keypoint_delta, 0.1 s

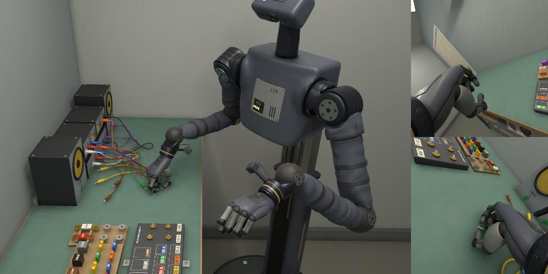R -153 933 1251, 9 99 -11, -73 0 -68, 9, tips 18 30 106, 18 65 108, 6 43 74, -10 40 66, -21 39 60. L 67 665 710, -44 82 -37, 62 58 53, 9, tips 18 -30 106, 18 -65 108, 7 -43 74, -10 -40 66, -21 -39 59. Base. Camera 929, 1 48 88, 100 -2 0

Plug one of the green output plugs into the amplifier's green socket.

R478506523531489469531489469t500500500i500500500m500500500r500500500l500500500 L499500500t500500500i500500500m500500500r500500499l500500500
